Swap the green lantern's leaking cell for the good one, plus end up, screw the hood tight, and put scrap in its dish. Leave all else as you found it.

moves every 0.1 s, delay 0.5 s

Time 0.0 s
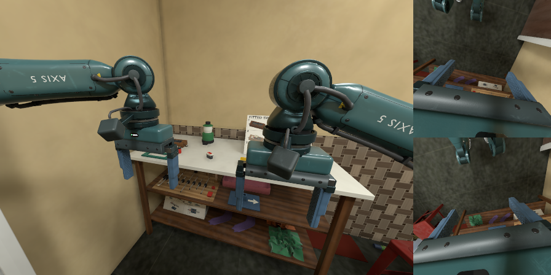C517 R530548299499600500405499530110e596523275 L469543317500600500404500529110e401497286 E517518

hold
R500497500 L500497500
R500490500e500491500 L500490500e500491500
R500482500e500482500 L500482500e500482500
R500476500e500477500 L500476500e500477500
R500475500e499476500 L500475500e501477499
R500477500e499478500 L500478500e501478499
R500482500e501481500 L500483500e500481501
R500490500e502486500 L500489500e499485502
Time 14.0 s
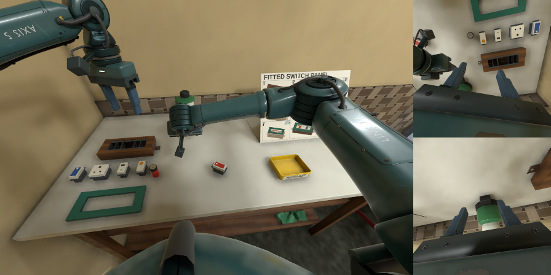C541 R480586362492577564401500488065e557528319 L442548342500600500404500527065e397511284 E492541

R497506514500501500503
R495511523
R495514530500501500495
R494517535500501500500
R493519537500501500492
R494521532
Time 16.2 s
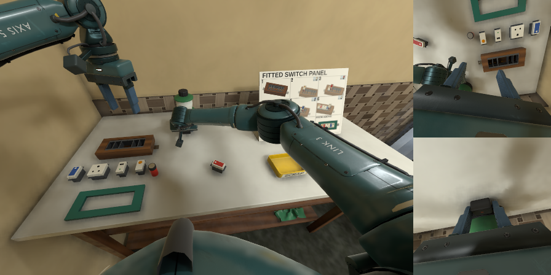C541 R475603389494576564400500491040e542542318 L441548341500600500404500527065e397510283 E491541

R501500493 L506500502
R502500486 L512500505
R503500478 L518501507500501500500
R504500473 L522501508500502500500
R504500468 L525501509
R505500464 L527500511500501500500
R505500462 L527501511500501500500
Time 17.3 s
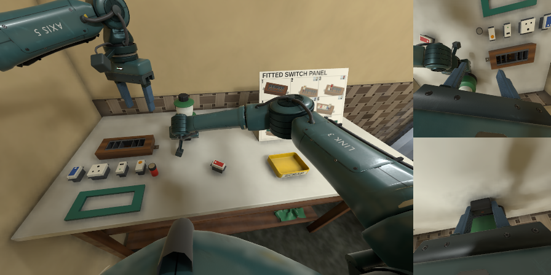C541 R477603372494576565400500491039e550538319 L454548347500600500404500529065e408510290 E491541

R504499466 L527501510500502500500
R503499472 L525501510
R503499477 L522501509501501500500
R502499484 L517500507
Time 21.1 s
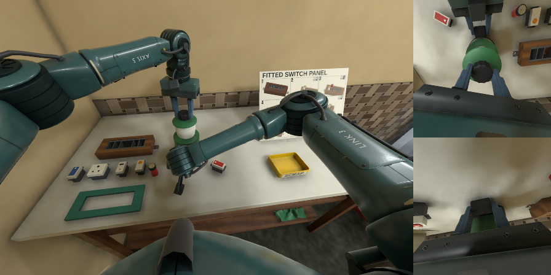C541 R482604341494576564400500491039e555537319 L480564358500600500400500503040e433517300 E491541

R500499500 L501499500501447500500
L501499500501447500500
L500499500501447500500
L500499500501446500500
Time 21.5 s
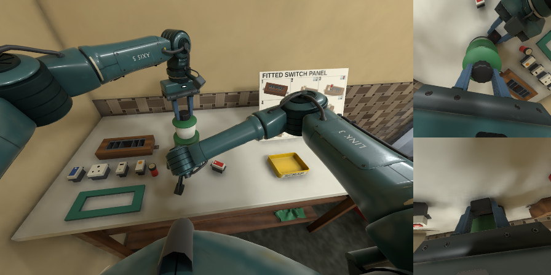C541 R482604341494576564400500491039e555537319 L480564358500600500436500423040e433516300 E491541

L500499500501447500500e501493498
L500499500501447500500
R500499500 L500499500501447500500
L500499500501446500500
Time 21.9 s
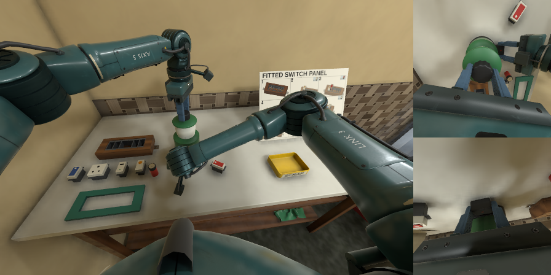C541 R482604341494576564400500491039e555537319 L481564358500600500500500400040e434514300 E491541

L500499500501447501500
L500499500500447501500
L500499500500447501500
L500499500500446501500
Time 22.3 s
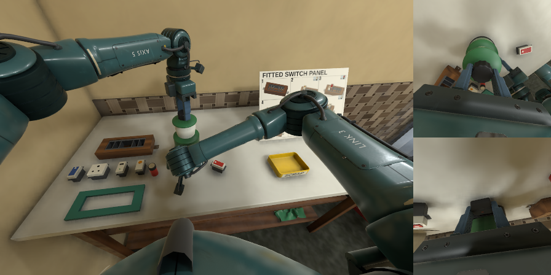C541 R482603341494576565400500491039e555537319 L480564358500600500572500430040e434512299 E491541

L499499499500447500500
L499499499500447500500
L500499499500447500500e503492498
L500499499500447501500
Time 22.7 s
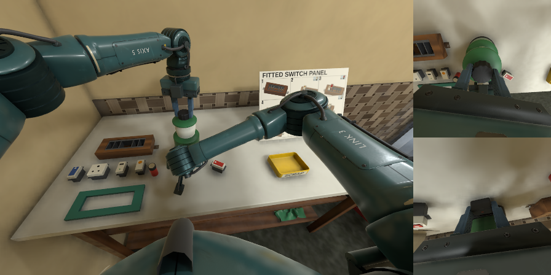C541 R482603341494576564400500491039e555537319 L481563358500600500600500503040e435510299 E491541

L500499499500446501500
L500499499500446500500
L500499499500447500500
L500499499500447500500
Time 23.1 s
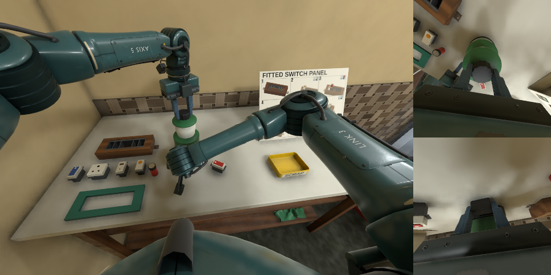C541 R482603341494576564400500491039e555537319 L480563358500600500568500573040e435508298 E491541

L500499500500450500500
L500500500499469500500
L500500500500489500500
hold
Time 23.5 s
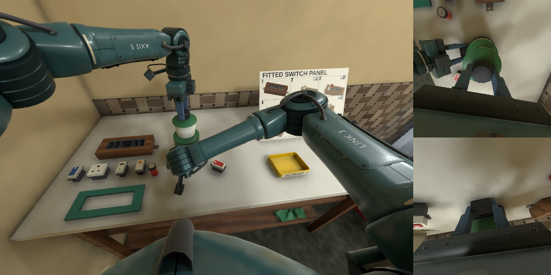C541 R482603341494576564400500491039e555537319 L480563358500600500495500600040e436505297 E491541

hold
L500500500500500500514
hold
hold
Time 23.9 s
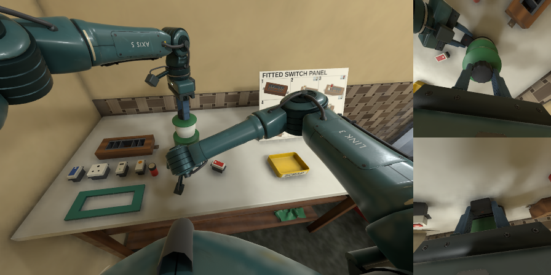C541 R482603341494576564400500491039e555537319 L480563358500600500450500587040e437504297 E491541

hold
hold
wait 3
L500500500500503500500
L500500500500522500500
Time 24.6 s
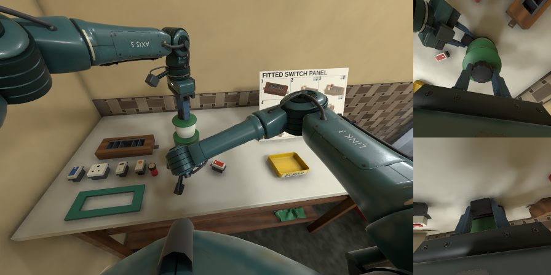C541 R482603341494576564400500491039e555537319 L480563358500600500450500586053e437504297 E491541

L500500500499541500500
L500500500499550500500
L500500500500552500500
L500499500500553500500
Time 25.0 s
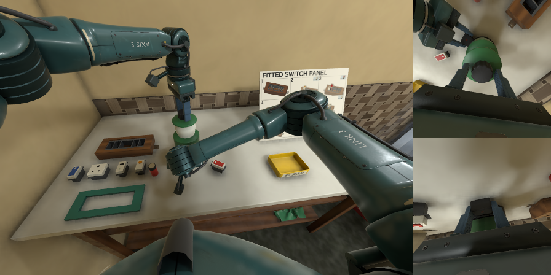C541 R482603341494576564400500491039e555537319 L480563358500600500455500589054e437504297 E491541

L500500500500553500500
L500500500500552500500
L500500500500552499500e498501500
L500500500500551499500
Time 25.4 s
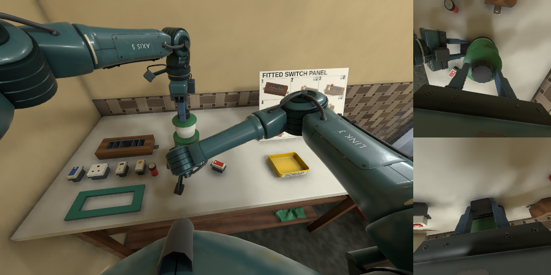C541 R482603341494576564400500491039e555537319 L480563358500600500517500599054e436507298 E491541

L500499500500552500500
L500500500500553500500
L501500500500552500500
L500500500500552500500
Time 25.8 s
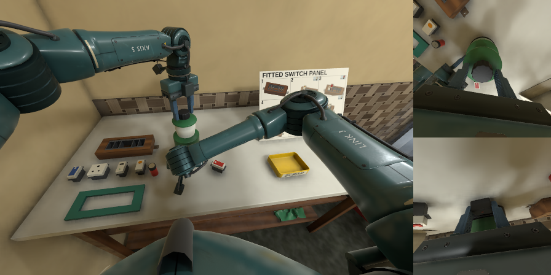C541 R482603341494576564400500491039e555537319 L480563358500600500582500558054e435508298 E491541

L500500500500553500500
L500500500500552500500
L500500500500552500500
L501500500500552500500
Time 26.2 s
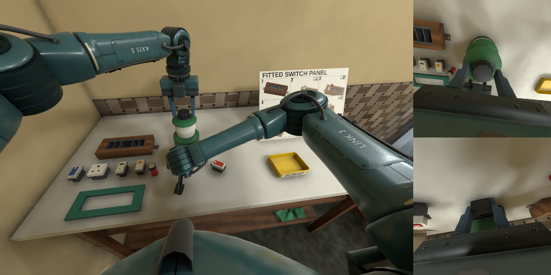C541 R482603341494576564400500491039e555537319 L480563358500600500599500484054e435510299 E491541

L500500500500549500500
L500500500500530500500
L500500500500511500500
hold
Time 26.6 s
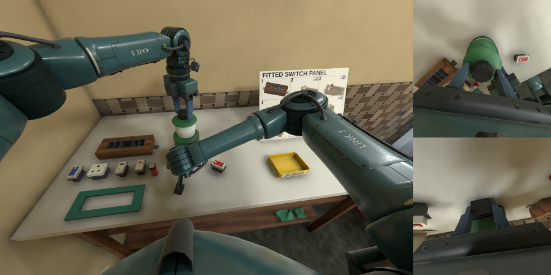C541 R482603341494576564400500491039e555537319 L480563358500600500559500419054e434512299 E491541

L500500500500500500478
hold
hold
hold
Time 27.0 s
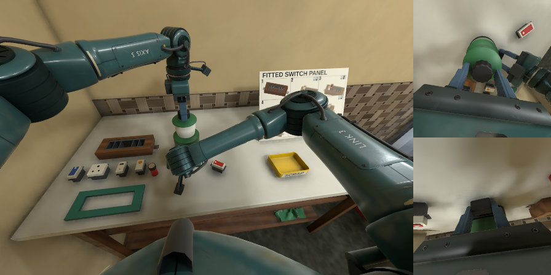C541 R482603341494576564400500491039e555537319 L480563358500600500516501401054e434514300 E491541

L500499500500496500500
L500499500500477500500
L500499500500458500500
L500499499500449500500
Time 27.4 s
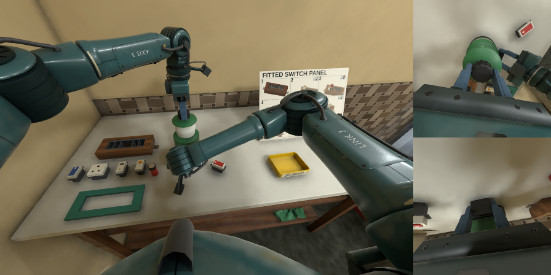C541 R482603341494576564400500491039e555537319 L480563358500600500515500401041e434514300 E491541

L500499499500446500500e501492498
L500499499500446500500
L501499500500447500500
L501499500500447500500
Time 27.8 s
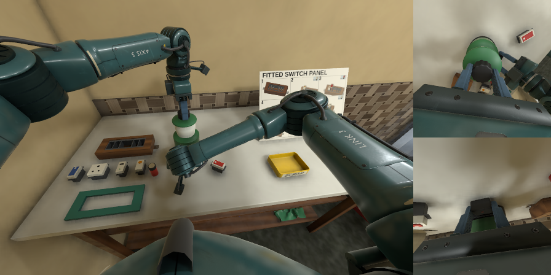C541 R482603341494576564400500491039e555537319 L480563358500600500546500411040e434513299 E491541

L500499500500447500500
L500499499501447500500
L500499499501447500500
L500499500500446500500
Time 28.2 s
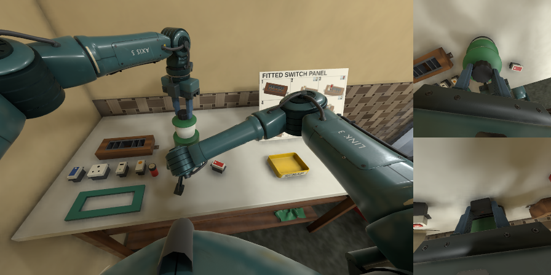C541 R482604341494576564400500491039e555537319 L480563358499600500598501481040e435511299 E491541

L500499500500447500500
L500499500500446500500
L500500499501446500500
L500500500501447500500e503491497
